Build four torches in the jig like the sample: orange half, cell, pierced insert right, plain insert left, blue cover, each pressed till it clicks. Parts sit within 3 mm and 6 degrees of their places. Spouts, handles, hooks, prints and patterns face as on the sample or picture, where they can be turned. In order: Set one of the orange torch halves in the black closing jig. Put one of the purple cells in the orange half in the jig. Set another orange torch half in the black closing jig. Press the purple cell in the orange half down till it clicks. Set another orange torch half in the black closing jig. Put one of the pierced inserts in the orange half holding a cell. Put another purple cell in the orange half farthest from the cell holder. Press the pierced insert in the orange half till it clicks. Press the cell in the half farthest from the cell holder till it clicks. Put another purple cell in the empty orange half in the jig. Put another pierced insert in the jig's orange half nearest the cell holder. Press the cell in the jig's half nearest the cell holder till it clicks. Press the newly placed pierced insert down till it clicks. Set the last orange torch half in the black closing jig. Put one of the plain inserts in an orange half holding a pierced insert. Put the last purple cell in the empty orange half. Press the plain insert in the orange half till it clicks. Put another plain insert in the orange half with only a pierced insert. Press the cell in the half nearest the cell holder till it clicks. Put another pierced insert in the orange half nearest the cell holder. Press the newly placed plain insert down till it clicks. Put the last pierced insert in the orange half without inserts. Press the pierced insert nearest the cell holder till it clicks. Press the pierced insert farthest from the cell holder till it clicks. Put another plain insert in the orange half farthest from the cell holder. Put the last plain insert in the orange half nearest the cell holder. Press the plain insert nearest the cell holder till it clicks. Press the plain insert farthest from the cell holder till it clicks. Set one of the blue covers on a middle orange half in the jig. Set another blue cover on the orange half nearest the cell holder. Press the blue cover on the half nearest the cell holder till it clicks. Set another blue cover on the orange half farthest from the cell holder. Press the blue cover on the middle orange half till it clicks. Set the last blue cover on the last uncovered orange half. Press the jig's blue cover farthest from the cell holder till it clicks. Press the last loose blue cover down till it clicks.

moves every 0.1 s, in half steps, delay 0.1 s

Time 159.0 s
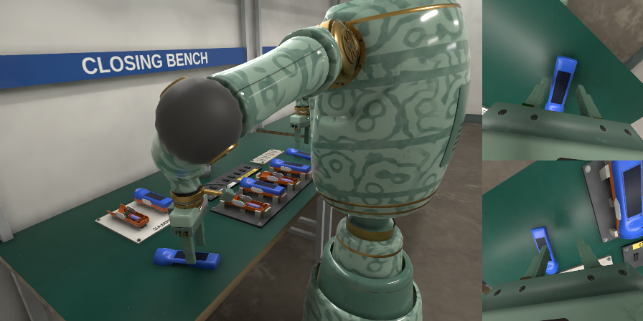C520 R561595543500600500428500431053e626514562 L467606388500600500481500402053e488517327

R533534562500506500500
R524546547
R515544527501504498500
R505532509
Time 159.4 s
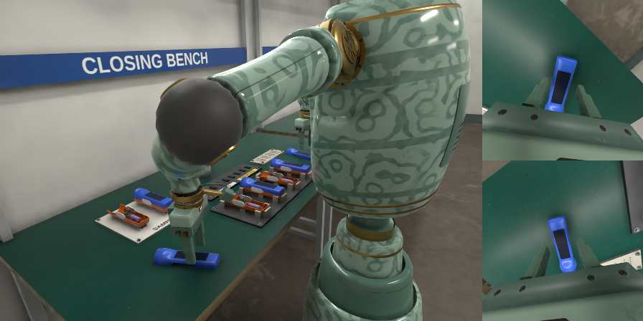C520 R566603553500600500425500433053e630515560 L467606388500600500481500402053e488517327

R500516500
R500504500
hold
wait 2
R500512497499498502500 L502510501502500501500
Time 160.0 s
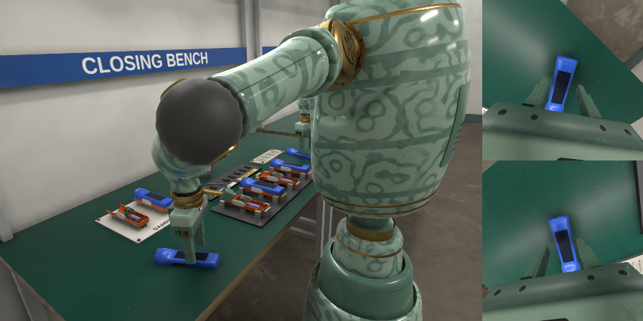C520 R566605553500600500425500434053e629515561 L467606388500600500481500402053e488517327

R499526494 L502522504
R499534494 L502528504
R500532497 L499526502
R500522500 L500518500
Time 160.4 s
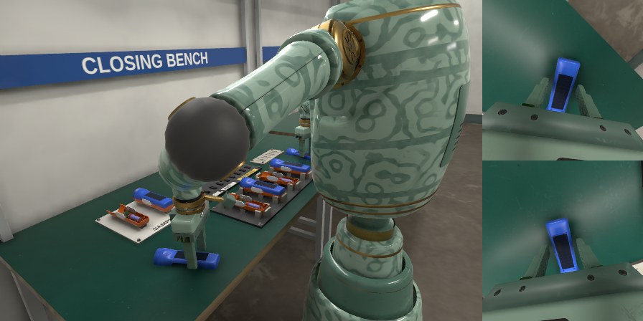C520 R566611552500600499426499433053e627518561 L468611388500600501481501402053e491524327

R502512501 L501510498
R500504500502500501500
hold
hold
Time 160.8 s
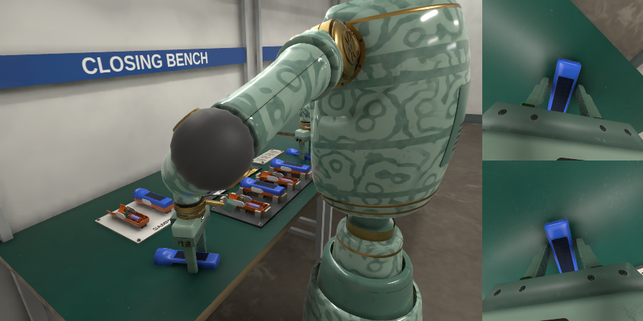C520 R566613552499600500426499433053e627519561 L468613388500600501481500402053e491525327

R502498501500500500480 L500500500502500501480
hold
hold
R500500500500500500492 L500498500500500500492
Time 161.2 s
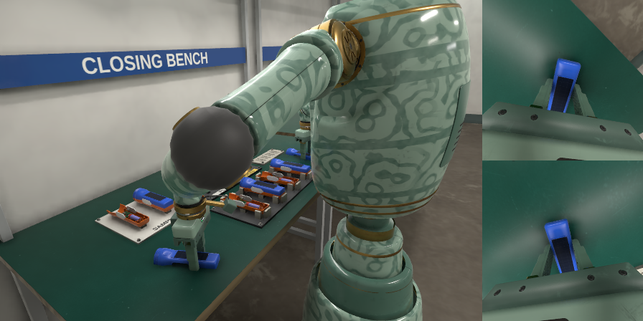C520 R566613552499600500426499433037e627519561 L468613388499600501481501402037e491525327

hold
hold
R501498498500500500504 L500500500500500500504
hold
R500500500
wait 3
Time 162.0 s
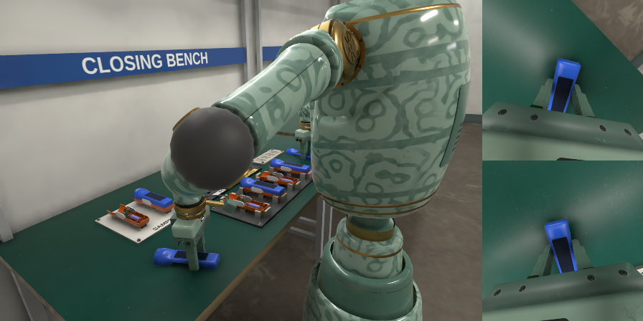C520 R566613552499600500426499433037e627519561 L468613388499600501481501402037e491525327

hold
R500484500 L500484500
R501466498 L502466501
R498442493500498500500 L507444508500504500500
R494430482500496500500 L514434518500508500500
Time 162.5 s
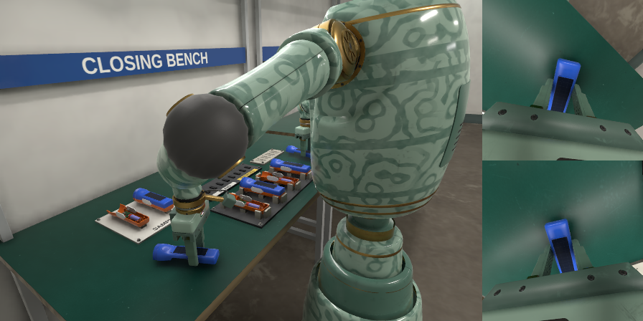C520 R566607552499600500426499433037e629516560 L468606389499600501480501402037e489518327

R481430457500494500500 L524442537498510499500
R466442430498492499500e469490511 L532460553498512499500
R455466409498492499500e439504516 L539478564500514500500
R451486401500492500500e418516514 L544490567501516498500
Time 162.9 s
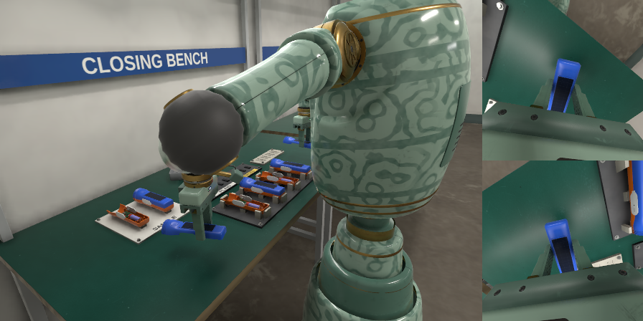C520 R560595539499600500429499429037e624514562 L474597398499600500472500404037e489525329

R450498395500492500500 L544496570501516498500
R450500395500492500500 L544498570500516500500
R450500395500492500500 L543498569502516501500
R450500395500492500500 L543496569500516500500
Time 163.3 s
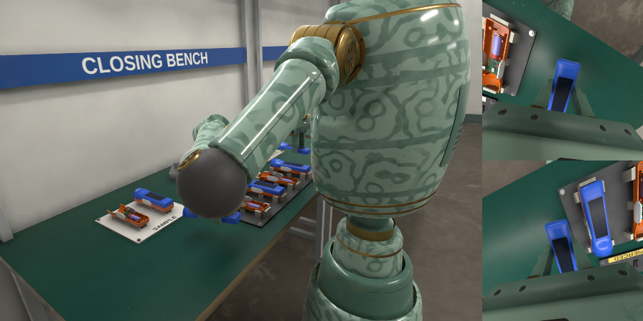C520 R549595518500600501433500425037e602520563 L484597413500600501461501408037e488543340

R450498395499492502500 L543496569501514498500e489562573
R452500396497492500500 L544496570501514498500e491556577
R452500396497490500500 L545498569501514498500e490548578
R452502399500490500500 L544498567500516500500e488538580
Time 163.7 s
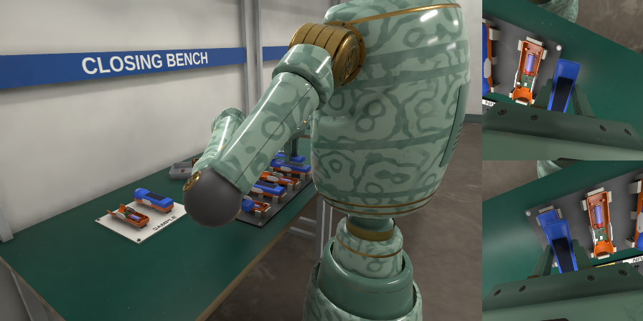C520 R539595496500600500438500421037e576525556 L493596427500600501452501412037e486555356

R458512414500492500500 L543504565500514500500e492534578
R467522431499494502500 L539508561503512500500e500530571
R482526458499496502500 L528512542503508500500e508526545
R494524482 L515516520500506500500e514518521
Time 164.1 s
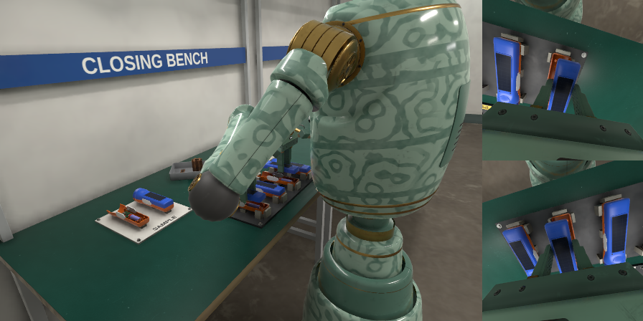C520 R531599482500600500442500419037e562530546 L500598439500600501444501417037e485561370

R500514497 L506512505
R500504500500498500500
R500500500
hold
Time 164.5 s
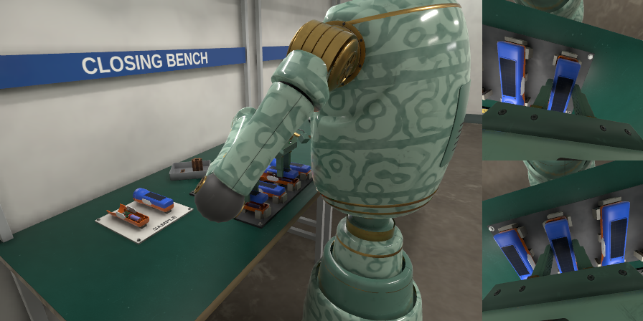C520 R531601481500600500443500418037e562531545 L501600440500600501443501418037e487562371

hold
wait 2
R503506500 L501510498
R504514501500498500500 L501522498
R503518500 L501522498
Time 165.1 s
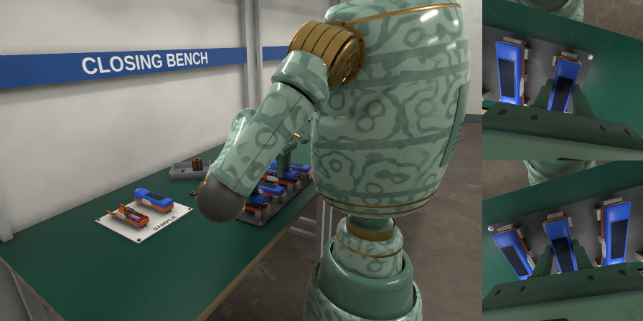C520 R532602481500600500443500418037e562532545 L501602440501600501443501418037e488563370

R500514500 L502516501
R500510500 L500510500
R502510501500500500513 L500508500500500500513
R502504501
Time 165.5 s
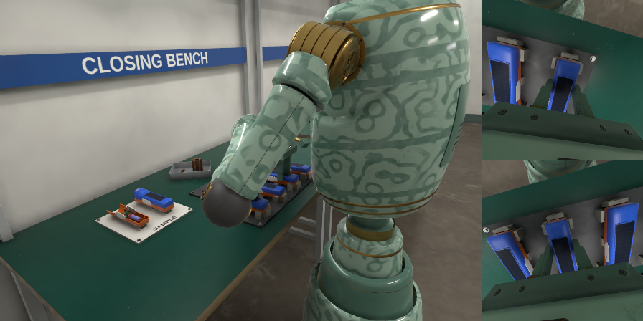C520 R532605481500600500443500418048e563534545 L501605440500600501443501418048e490565369

hold
R500496500
R501496498 L501496498
R501488498 L501488498
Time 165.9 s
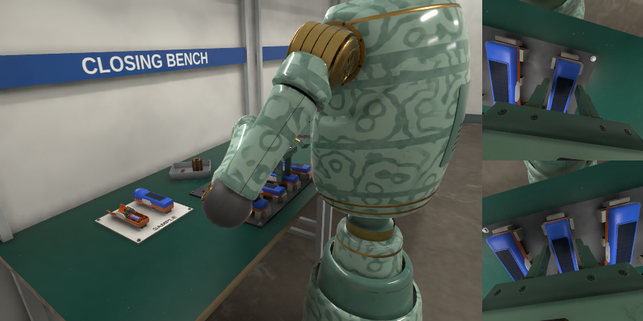C520 R532605482500600500443500418050e563534545 L501605440500600501443501418050e490565369

R501480498 L500480500
R500476500 L500476500
R500476500500500500466 L500476500500500500466
R500484500 L501484498e493496505
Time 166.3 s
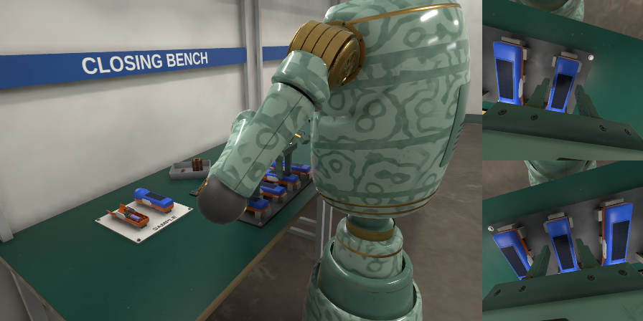C520 R532600482500600500443500418042e562531546 L501600440500600501443501418033e487562370

R500492500 L500492500
hold
R500500500 L502500501
R501506498 L503506500
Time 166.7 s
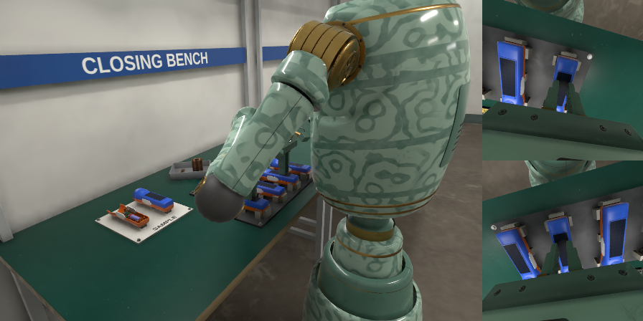C520 R532600482500600500443500418016e562530546 L501599440500600501443501418016e487563371

R501510498 L501510498
R501516498 L500516500
R500520500 L500522500
R500528500500500500500 L500528500
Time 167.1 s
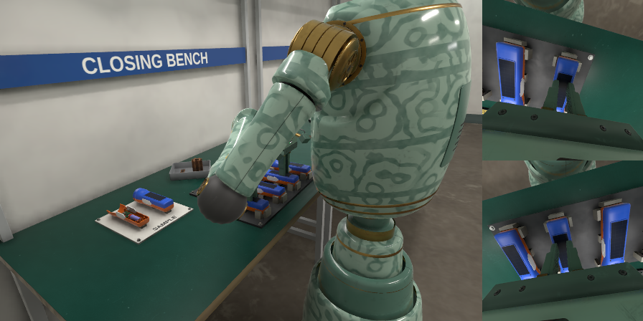C520 R532601481499600501443500418016e562531545 L501600440500600501443501418016e488563370

R500532500 L500534500
R500532500
hold
R500522500 L500524500
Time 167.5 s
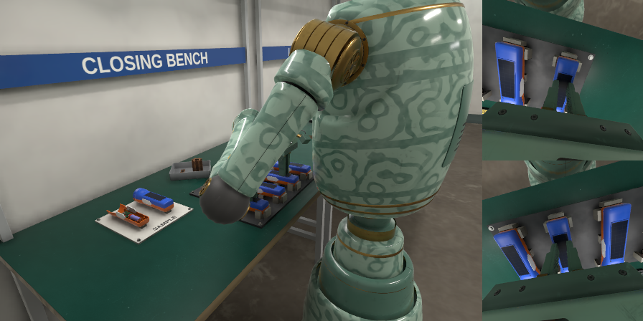C520 R532601481499600501444500417016e562531545 L501601440499600501443501418016e488563370

R500512500 L500514500
R500502500 L500504500
R500494500 L500496500
R500494500 L500494500e504500498
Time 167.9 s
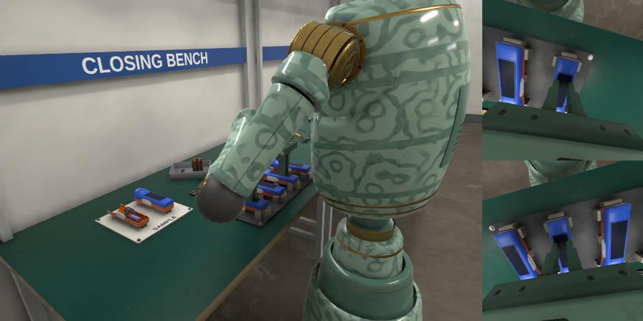C520 R532601481500600501443500418016e561531546 L501600440500600501443501418016e487563371

R500494500 L501496498
hold
hold
hold
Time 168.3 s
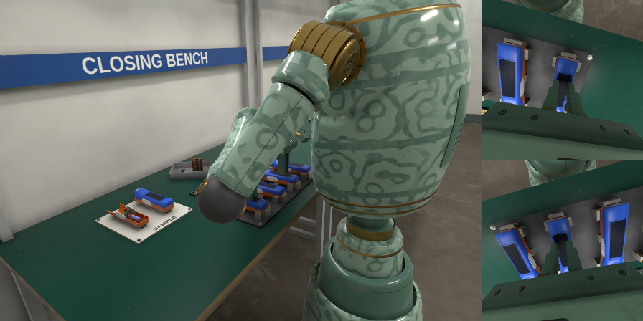C520 R531600481499600500443500418016e562530546 L501600440501600501443501418016e487563370

hold
R503488500 L500486500
R503474500500500500540 L500472500500500500540
R502458497500500500540 L501458498500500500540
R505450497500500500540 L505452497500500500540
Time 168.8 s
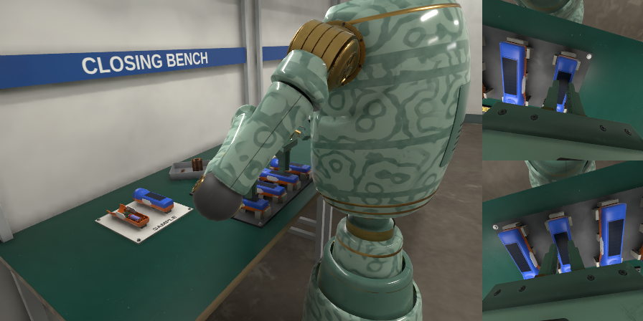C520 R532596481499600500443500418051e561527546 L501596440500600501443501418034e483560372

R511456493500500500524 L511456493500500500531
R515468491 L514468488e464464507
R511482493 L513480490e473472505
R505492497 L511488493e488484503
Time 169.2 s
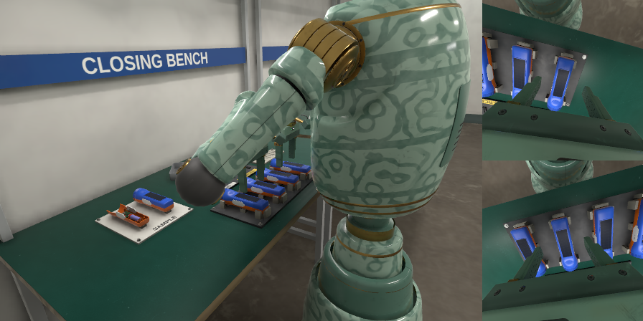C520 R534588480499600500443500418080e559521547 L503588438500600501443501418080e476553373

R501498498 L507494498
hold
hold
hold
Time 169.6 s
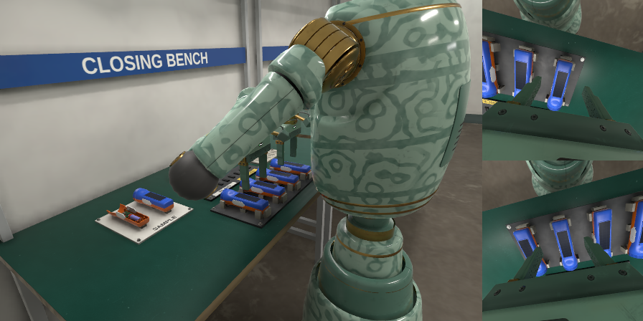C520 R534588480499600500443500418080e559521547 L504587438500600501443501418080e476552374

hold
hold
hold
hold
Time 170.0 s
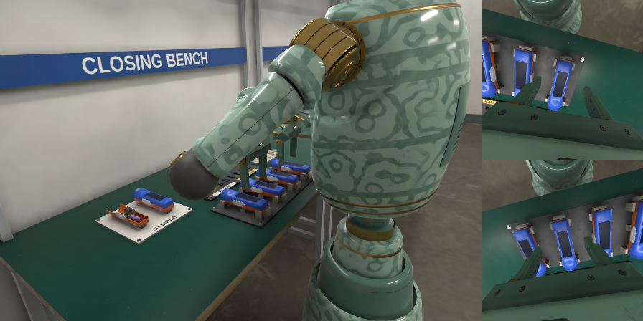C520 R534588480499600500443500418080e559521547 L504587438500600501443501418080e476552374

hold
hold
hold
hold
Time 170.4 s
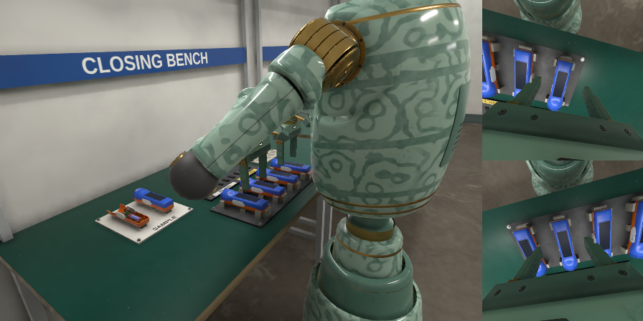C520 R534588480499600500443500418080e559521547 L504587438500600501443501418080e476552374

done
